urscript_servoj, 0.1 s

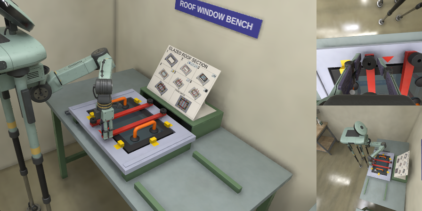R joints 14 110 78 114 -112 -92 61, 339 -408 131, 1 0 -100, 20 98 0, 43. Torso joints 604. Base. Camera -286 -1256 953, 64 55 -53, 69 -72 8
servoj([0.2380, 1.9169, 1.3678, 1.9951, -1.9619, -1.6095, 1.0707])
rq_move(163)
set_torso([0.604])
set_base([0.000, 0.000, 0.0000])

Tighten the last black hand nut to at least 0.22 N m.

servoj([0.2358, 1.9141, 1.3666, 1.9957, -1.9643, -1.6067, 0.5925])
